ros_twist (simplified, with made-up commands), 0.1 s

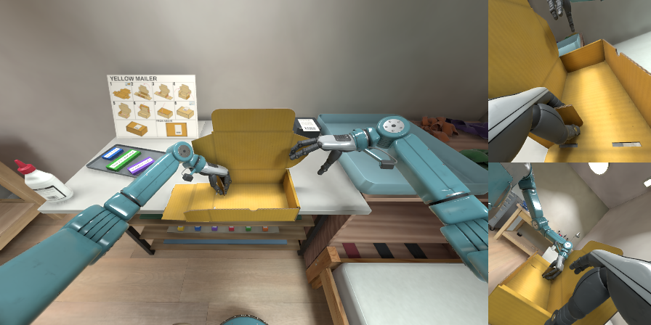R 512 -203 1078, 3 49 -87, 13 86 49, 96, tips 15 -10 124, 21 105 124, 4 105 125. L 532 82 917, -24 -14 -96, -46 89 -2, 0, tips 15 -38 124, 21 -52 126, 5 -51 123. Base. Head 0 42. Camera 130 -1 1429, 74 0 -67, 0 -100 0

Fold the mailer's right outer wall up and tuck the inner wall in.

right_twist: {linear: {x: 0.068, y: -0.023, z: 0.091}, angular: {x: 0.90, y: 0.11, z: -0.29}}
right_gripper: {position: 0.096}
right_thumb: {thumb_x: 0.000, thumb_y: 0.000, thumb_z: 0.000}
right_index: {index_x: 0.000, index_y: 0.000, index_z: 0.000}
right_middle: {middle_x: 0.000, middle_y: 0.000, middle_z: 0.000}
left_twist: {linear: {x: 0.000, y: 0.000, z: 0.000}, angular: {x: 0.00, y: 0.00, z: 0.00}}
left_gripper: {position: 0.000}
left_thumb: {thumb_x: 0.000, thumb_y: 0.000, thumb_z: 0.000}
left_index: {index_x: 0.000, index_y: 0.000, index_z: 0.000}
left_middle: {middle_x: 0.000, middle_y: 0.000, middle_z: 0.000}
cmd_vel: {linear: {x: 0.000, y: 0.000}, angular: {z: 0.00}}
head: {pan: 0.00, tilt: 0.00}
